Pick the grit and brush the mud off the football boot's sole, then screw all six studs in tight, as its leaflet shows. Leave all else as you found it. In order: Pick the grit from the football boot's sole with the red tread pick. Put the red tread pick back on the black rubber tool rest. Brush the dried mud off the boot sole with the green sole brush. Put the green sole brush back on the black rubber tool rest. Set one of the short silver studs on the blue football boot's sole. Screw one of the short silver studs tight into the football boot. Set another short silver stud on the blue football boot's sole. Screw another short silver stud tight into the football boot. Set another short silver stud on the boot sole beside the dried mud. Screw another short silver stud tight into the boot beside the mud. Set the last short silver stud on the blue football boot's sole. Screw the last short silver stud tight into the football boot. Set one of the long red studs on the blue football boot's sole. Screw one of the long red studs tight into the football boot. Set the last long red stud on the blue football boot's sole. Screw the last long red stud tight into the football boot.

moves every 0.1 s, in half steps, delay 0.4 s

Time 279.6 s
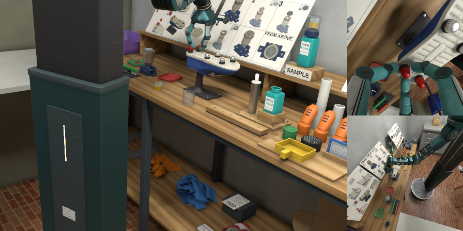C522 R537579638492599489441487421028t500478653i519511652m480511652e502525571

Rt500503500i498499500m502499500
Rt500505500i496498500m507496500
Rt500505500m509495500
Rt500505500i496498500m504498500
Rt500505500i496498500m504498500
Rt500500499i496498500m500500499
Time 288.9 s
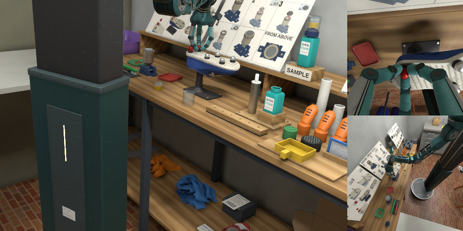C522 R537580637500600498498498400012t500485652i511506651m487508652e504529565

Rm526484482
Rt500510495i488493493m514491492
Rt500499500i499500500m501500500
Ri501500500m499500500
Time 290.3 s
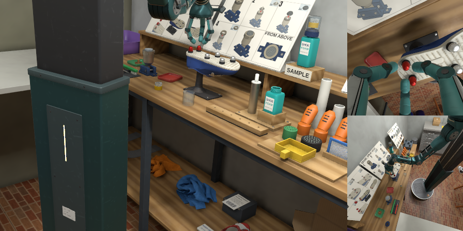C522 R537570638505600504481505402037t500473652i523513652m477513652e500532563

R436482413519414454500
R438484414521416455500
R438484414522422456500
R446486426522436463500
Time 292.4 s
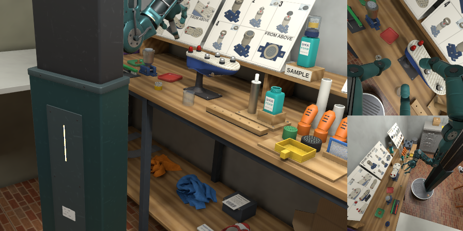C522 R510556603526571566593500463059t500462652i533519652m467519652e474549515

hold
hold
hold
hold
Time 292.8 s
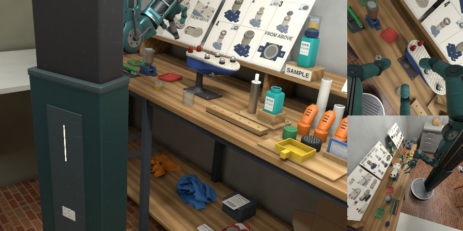C522 R510556603526571566593500463059t500462652i533519652m467519652e474549515

hold
hold
hold
hold
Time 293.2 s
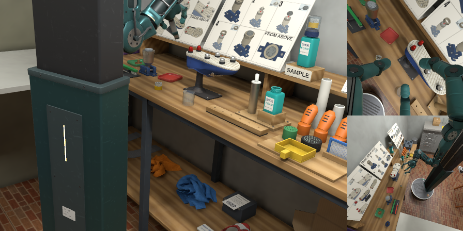C522 R510556603526571566593500463059t500462652i533519652m467519652e474549515

done
